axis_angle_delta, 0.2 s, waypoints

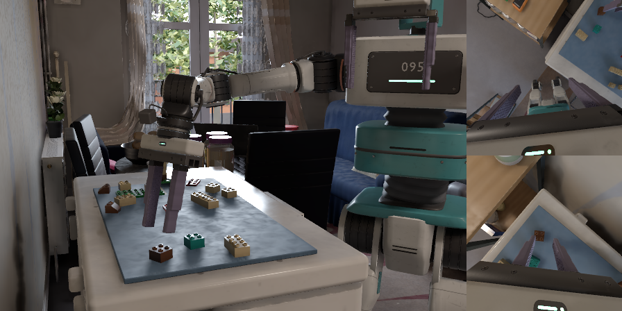R 615 -378 75, 25 -4 -97, -18 -98 0, 46. L 373 -15 339, 0 0 -100, 0 -100 0, 128. Base. Camera 1314 152 371, -87 -46 -19, -47 88 0

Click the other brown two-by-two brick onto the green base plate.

right position: 1.6 1.3 -1.2; rotation: -0.26 -0.81 0.53 1.1
left position: 0.0 0.0 0.0; rotation: -0.60 0.80 0.00 0.1
base: 0.0 0.0 0.0
